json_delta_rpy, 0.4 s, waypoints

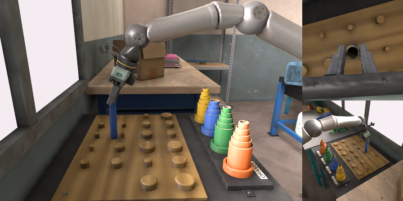R 824 -23 142, 40 -8 -91, -17 -98 1, 24. Base. Camera 723 696 363, -4 -95 -30, -100 4 0

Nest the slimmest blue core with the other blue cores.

{"arm": {"position": {"x": -1.9, "y": 0.8, "z": 32.7}, "rotation": {"roll": 0.1, "pitch": 0.0, "yaw": 0.0}, "grip": 0.19}, "base": {"forward": 0.0, "left": 0.1, "turn_left": 0.0}}
